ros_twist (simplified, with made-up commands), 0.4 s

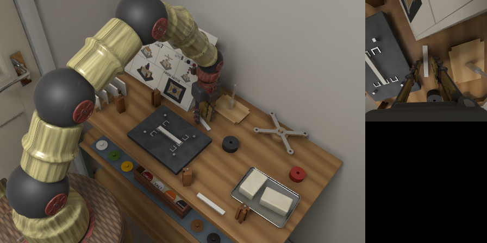R 657 40 28, -1 1 -100, 96 -27 -1, 32. Base. Camera -51 -472 1081, 47 41 -78, 68 -73 3

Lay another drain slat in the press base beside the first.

twist: {linear: {x: -0.002, y: 0.000, z: -0.011}, angular: {x: -0.01, y: -0.01, z: 0.00}}
gripper: {position: 0.008}
cmd_vel: {linear: {x: 0.000, y: 0.000}, angular: {z: 0.000}}
